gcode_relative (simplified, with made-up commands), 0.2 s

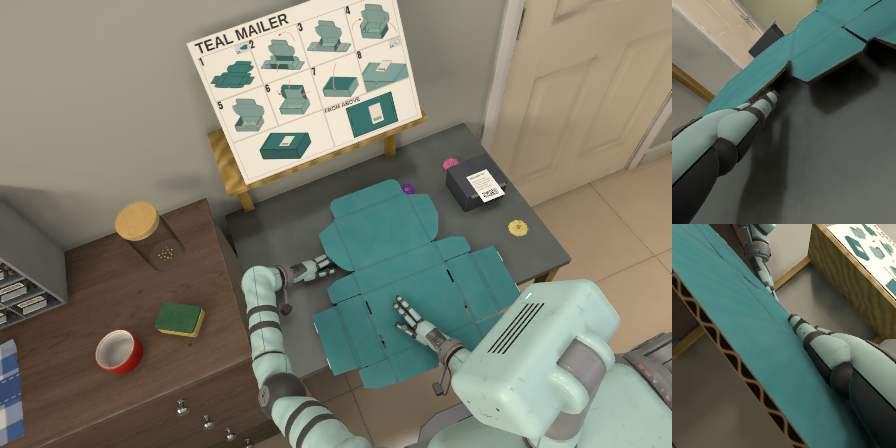R 419 21 717, 59 13 -80, 76 25 60, 25, tips 48 87 63, 22 121 81, 4 129 85. L 632 198 737, 3 -25 -97, -33 91 -24, 24, tips 47 -87 62, 22 -120 81, 3 -129 86. Base. Camera 41 224 1876, 54 -10 -84, -35 -93 -12

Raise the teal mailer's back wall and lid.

T1 G91 G1 X0.0 Y0.0 Z0.0 A0.0 B0.0 C0.0 S25.8
T1 M100 (thumb) -1.9 0.5 -0.6
T2 G91 G1 X2.4 Y-32.6 Z-4.0 A-2.1 B-0.7 C-0.4 S24.0
